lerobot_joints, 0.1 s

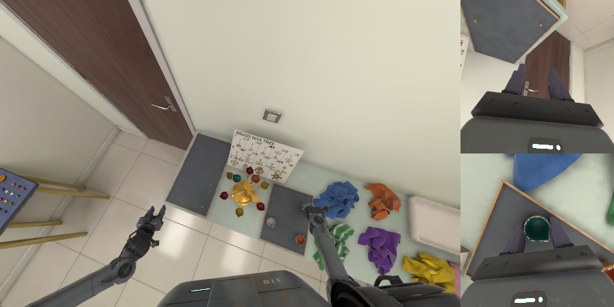R joints -23 13 12 67 1 -39 -113, 189 -492 39, 9 -30 -95, -96 -28 0, 50. L joints -17 68 -63 110 38 -28 58, 273 361 240, 67 0 -74, 0 100 0, 47. Torso joints 771. Base. Head -6 69. Camera 216 -6 1078, 36 -4 -93, -10 -99 0
{"right_j1.pos": -22.7, "right_j2.pos": 12.5, "right_j3.pos": 12.3, "right_j4.pos": 66.9, "right_j5.pos": 0.5, "right_j6.pos": -39.4, "right_j7.pos": -112.7, "right_grip.pos": 53, "left_j1.pos": -16.7, "left_j2.pos": 67.7, "left_j3.pos": -62.8, "left_j4.pos": 110.2, "left_j5.pos": 37.9, "left_j6.pos": -27.7, "left_j7.pos": 58.1, "left_grip.pos": 50, "t1.pos": 771.3, "forward.pos": 0.0, "left.pos": 0.0, "turn_left.pos": 0.0, "pan.pos": -5.8, "tilt.pos": 68.7}

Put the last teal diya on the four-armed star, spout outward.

{"right_j1.pos": -23.2, "right_j2.pos": 12.5, "right_j3.pos": 12.5, "right_j4.pos": 68.0, "right_j5.pos": 0.4, "right_j6.pos": -39.9, "right_j7.pos": -112.6, "right_grip.pos": 42, "left_j1.pos": -16.7, "left_j2.pos": 67.7, "left_j3.pos": -62.8, "left_j4.pos": 110.2, "left_j5.pos": 37.9, "left_j6.pos": -27.7, "left_j7.pos": 58.1, "left_grip.pos": 50, "t1.pos": 771.4, "forward.pos": -0.1, "left.pos": -0.1, "turn_left.pos": 0.0, "pan.pos": -5.6, "tilt.pos": 68.7}
